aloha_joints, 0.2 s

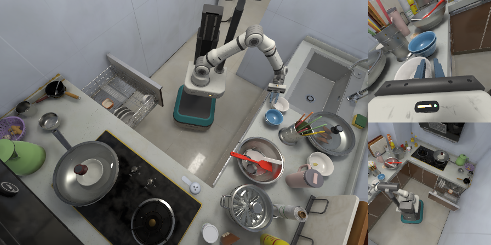R joints -90 35 100 109 -79 153, 269 528 865, 93 -10 -36, -22 -93 -30, 20. Torso joints 304. Base. Camera 979 -21 1857, -40 -4 -92, -17 98 3
[-1.566, 0.613, 1.742, 1.904, -1.382, 2.674, 0.19, 0.304, 0.000, 0.000, 0.000]

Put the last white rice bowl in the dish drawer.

[-1.564, 0.617, 1.744, 1.900, -1.378, 2.679, 0.19, 0.304, 0.000, 0.000, 0.000]
